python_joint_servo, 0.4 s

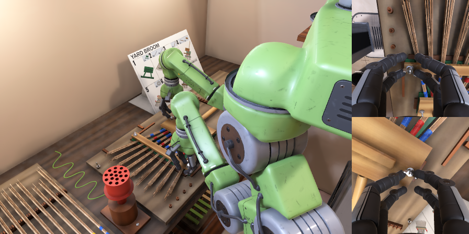R joints -6 19 37 60 65 -154 41, 584 -147 66, 1 0 -100, 87 50 1, 14, tips 18 -15 147, 18 15 147, -18 15 146, -18 -15 147. L joints -27 -49 89 74 119 150 -34, 351 57 67, 0 -1 -100, 100 1 0, 13, tips 18 15 146, 18 -15 147, -18 -17 147, -18 16 147. Torso joints 660. Base. Camera -34 554 748, 52 -61 -60, -77 -64 -2
right.servo_j([-0.098, 0.324, 0.638, 1.054, 1.138, -2.686, 0.712])
right.gripper.move(0.014)
right.move_thumb(0.018, -0.015, 0.147)
right.move_index(0.018, 0.015, 0.147)
right.move_middle(-0.018, 0.015, 0.146)
right.move_ring(-0.018, -0.015, 0.147)
left.servo_j([-0.475, -0.848, 1.545, 1.286, 2.071, 2.616, -0.587])
left.gripper.move(0.013)
left.move_thumb(0.018, 0.015, 0.146)
left.move_index(0.018, -0.015, 0.147)
left.move_middle(-0.018, -0.017, 0.147)
left.move_ring(-0.018, 0.016, 0.147)
torso.move(0.660)
base.move(0.000, 0.000, 0.000)

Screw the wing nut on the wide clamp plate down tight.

right.servo_j([-0.112, 0.387, 0.571, 1.076, 1.190, -2.748, 0.230])
right.gripper.move(0.012)
right.move_index(0.018, 0.015, 0.146)
left.servo_j([-0.481, -0.850, 1.541, 1.294, 2.071, 2.608, -0.587])
left.move_index(0.018, -0.014, 0.146)
left.move_middle(-0.018, -0.013, 0.146)
left.move_ring(-0.018, 0.014, 0.146)
